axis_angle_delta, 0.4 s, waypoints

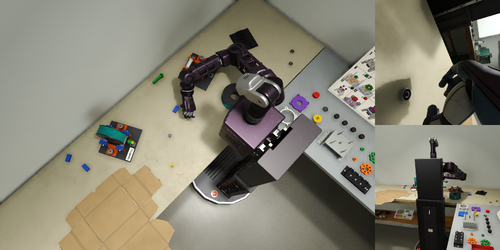R 327 62 63, 10 49 -87, -98 20 0, 21, tips 13 16 90, 14 63 91, 5 37 62, -8 34 55, -18 33 50. Base. Camera -3 358 1305, 21 -20 -96, -70 -71 -1

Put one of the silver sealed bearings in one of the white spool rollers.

position: 0.1 -0.1 -6.5; rotation: 0.93 0.35 -0.04 0.2; gripper: 2.1; thumb: 0.0 0.0 0.0; index: 0.0 -0.1 0.0; middle: 0.0 0.0 0.0; ring: 0.0 0.0 0.0; little: 0.0 0.0 0.0
base: 0.0 0.0 0.0
